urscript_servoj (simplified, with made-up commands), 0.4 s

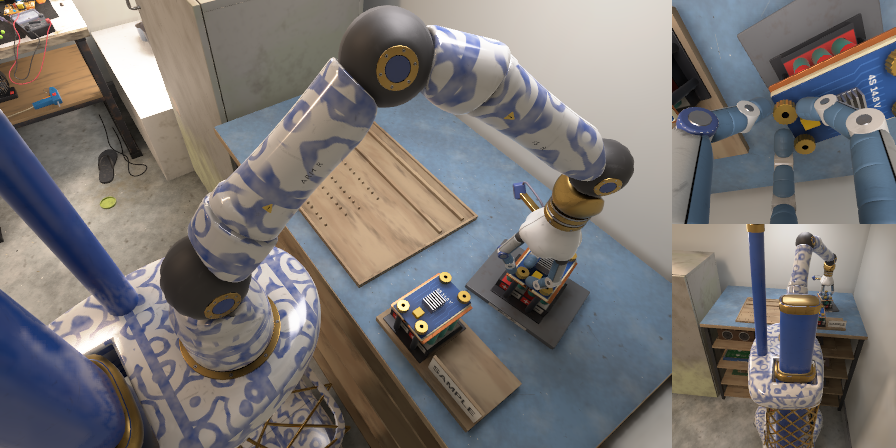R joints 5 40 -30 88 23 58 6, 527 -218 969, 0 1 -100, 68 -74 -1, 25, tips 0 -20 146, 17 10 146, -18 10 147. Torso joints 568. Base. Camera 16 -317 1597, 38 48 -79, 79 -61 2
servoj([0.0795, 0.7044, -0.5317, 1.5387, 0.4016, 1.0148, 0.1026])
rq_move(211)
set_thumb([0.000, -0.020, 0.146])
set_index([0.017, 0.010, 0.146])
set_middle([-0.018, 0.010, 0.147])
set_torso([0.568])
set_base([0.000, 0.000, 0.0000])

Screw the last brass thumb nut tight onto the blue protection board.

servoj([0.2082, 0.6728, -0.3370, 1.5296, 0.2512, 0.9949, -0.7054])
set_base([0.000, 0.000, -0.0001])
